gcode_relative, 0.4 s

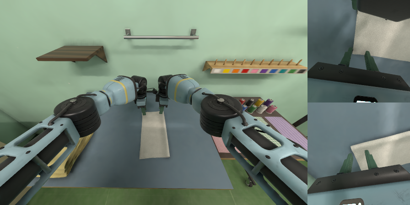R 653 -46 37, -4 10 -99, -100 -2 4, 37. L 645 62 34, -6 -10 -99, -100 -1 6, 38. Base. Head 0 43. Camera 189 0 535, 73 0 -68, 0 -100 0

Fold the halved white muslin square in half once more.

T1 G91 G1 X1.2 Y0.3 Z-16.6
T2 G91 G1 X0.2 Y0.9 Z-15.7 A0.0 B-0.3 C0.0 S38.1
